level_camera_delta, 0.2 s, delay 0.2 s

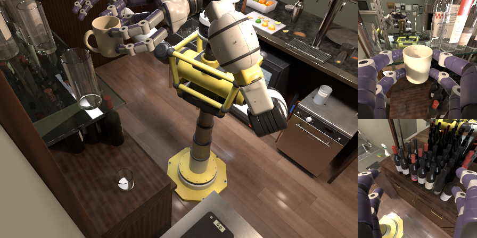R -375 624 1242, -17 50 -85, -98 2 21, 202, tips 29 -117 235, 29 116 235, -29 116 235, -29 -116 235. L -178 401 700, -87 20 -45, -46 0 89, 73, tips 29 50 234, 29 -48 234, -29 -45 234, -29 46 234. Camera 1059, 2 75 67, 100 -3 0

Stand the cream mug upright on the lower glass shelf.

R500500500500500500500 L499490497499499503485t500491498i500515497m500514497r500485496
